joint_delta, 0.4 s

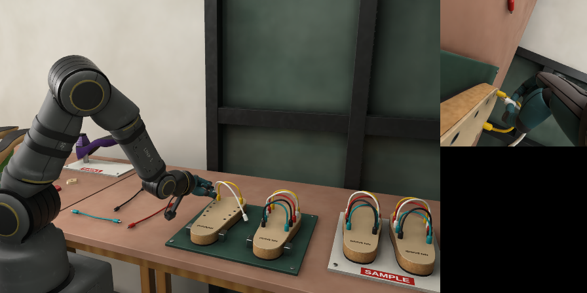R joints 77 24 49 135 -17 -40 -79, 494 -209 69, 55 -71 -44, 81 58 9, 0, tips 15 29 91, 16 46 92, 5 37 52. Torso joints 428. Base. Camera -371 -593 454, 89 38 -26, 39 -92 -1

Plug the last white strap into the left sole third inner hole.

R441515457496555490407499t501513493i503487492m500500500 B500500500
